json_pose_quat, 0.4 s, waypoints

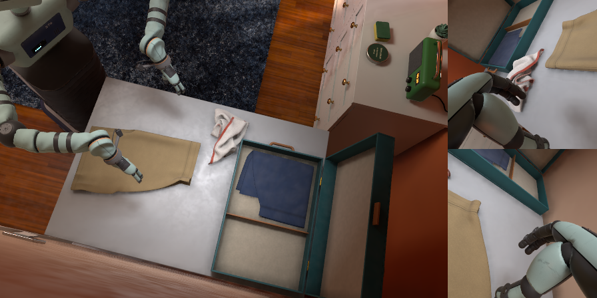R 730 -194 163, 0 0 -100, 100 -1 0, 60, tips 12 3 105, 18 75 105, 3 76 105. L 610 167 172, 0 0 -100, -100 1 0, 60, tips 12 -3 105, 18 -75 105, 3 -75 105. Base. Camera 1143 -300 1495, -15 28 -95, 77 63 7
{"right": {"position": [0.730, -0.194, 0.163], "rotation": [0.003, 0.709, 0.705, 0.000], "gripper": 0.060, "thumb": [0.012, 0.003, 0.105], "index": [0.018, 0.075, 0.105], "middle": [0.003, 0.076, 0.105]}, "left": {"position": [0.610, 0.167, 0.172], "rotation": [0.001, -0.703, 0.711, 0.001], "gripper": 0.060, "thumb": [0.012, -0.003, 0.105], "index": [0.018, -0.075, 0.105], "middle": [0.003, -0.075, 0.105]}, "base": [0.000, 0.000, 0.000]}

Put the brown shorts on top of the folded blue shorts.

{"right": {"position": [0.700, -0.224, 0.109], "rotation": [0.003, 0.571, 0.821, 0.003], "gripper": 0.080, "thumb": [0.012, -0.007, 0.105], "index": [0.018, 0.085, 0.105], "middle": [0.003, 0.085, 0.105]}, "left": {"position": [0.607, 0.023, 0.128], "rotation": [0.001, -0.811, 0.585, 0.002], "gripper": 0.079, "thumb": [0.012, 0.006, 0.105], "index": [0.018, -0.086, 0.106], "middle": [0.003, -0.085, 0.105]}, "base": [0.000, 0.000, 0.001]}
